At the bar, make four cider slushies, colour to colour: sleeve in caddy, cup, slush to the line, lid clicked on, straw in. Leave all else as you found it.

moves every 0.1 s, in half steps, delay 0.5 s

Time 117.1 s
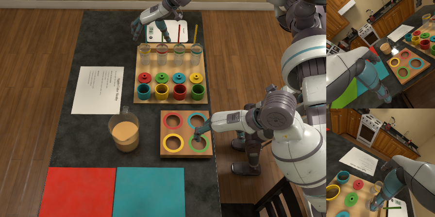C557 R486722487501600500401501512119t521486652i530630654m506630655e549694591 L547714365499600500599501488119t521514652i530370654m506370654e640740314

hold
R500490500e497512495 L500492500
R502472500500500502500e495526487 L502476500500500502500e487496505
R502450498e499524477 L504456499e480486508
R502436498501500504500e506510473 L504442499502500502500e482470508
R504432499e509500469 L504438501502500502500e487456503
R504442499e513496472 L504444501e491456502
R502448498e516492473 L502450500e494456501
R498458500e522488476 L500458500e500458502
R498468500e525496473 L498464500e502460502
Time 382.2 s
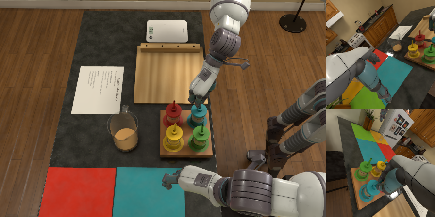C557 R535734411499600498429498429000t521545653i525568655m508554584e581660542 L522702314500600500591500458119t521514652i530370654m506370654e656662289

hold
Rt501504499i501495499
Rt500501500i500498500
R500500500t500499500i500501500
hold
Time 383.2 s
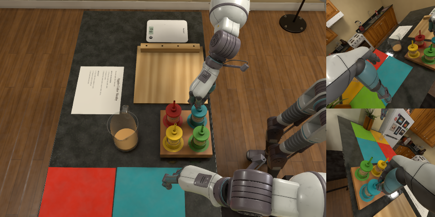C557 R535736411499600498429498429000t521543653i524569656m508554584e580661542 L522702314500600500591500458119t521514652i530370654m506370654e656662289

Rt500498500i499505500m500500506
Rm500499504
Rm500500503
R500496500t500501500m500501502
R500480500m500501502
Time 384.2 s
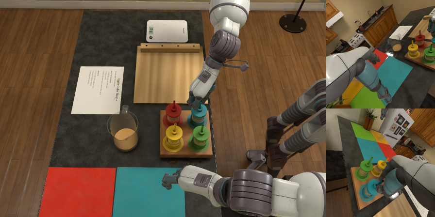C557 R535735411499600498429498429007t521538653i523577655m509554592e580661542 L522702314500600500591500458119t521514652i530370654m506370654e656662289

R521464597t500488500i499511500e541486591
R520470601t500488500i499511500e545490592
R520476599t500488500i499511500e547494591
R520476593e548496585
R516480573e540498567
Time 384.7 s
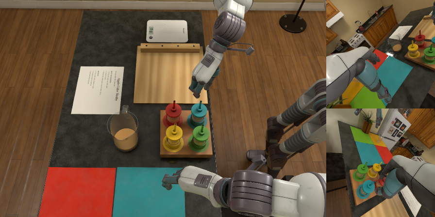C557 R536719418498600498429498429020t521530653i523586654m509554593e584652547 L522702314500600500591500458119t521514652i530370654m506370654e656661289

R511486552e531498546
R506494526
R502500509
hold
hold
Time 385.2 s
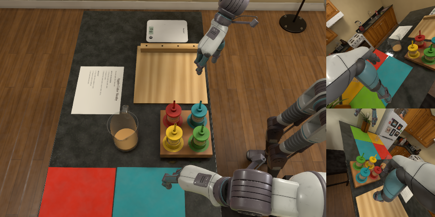C557 R541712442498600498429497429044t521514653i521602655m509554593e596650570 L522702315500600500591500458119t521514652i530370654m506370654e656661289

hold
hold
hold
hold
hold
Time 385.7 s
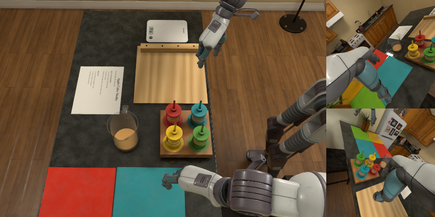C557 R543710447499600498429498429045t521513653i521602655m509554593e600650576 L522702314500600500591500458119t521514652i530370654m506370654e656661289

hold
hold
hold
hold
hold
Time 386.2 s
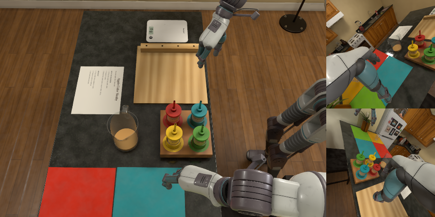C557 R543710447499600498429498429045t521513653i521602655m509554593e600650576 L522702315500600500591500458119t521514652i530370654m506370654e656661289

hold
hold
hold
hold
hold
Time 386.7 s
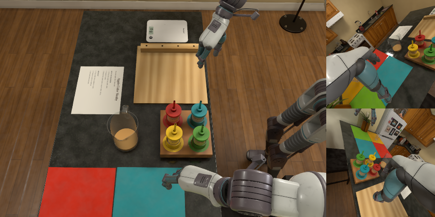C557 R543710447499600498429498429045t521513653i521602655m509554593e600650576 L522702314500600500591500458119t521514652i530370654m506370654e656661289

hold
hold
hold
hold
hold
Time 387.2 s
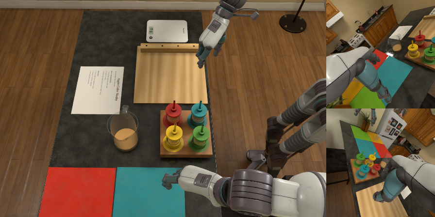C557 R543710447499600498429498429045t521513653i521602655m509554593e600650576 L522702314500600500591500458119t521514652i530370654m506370654e656661289

done
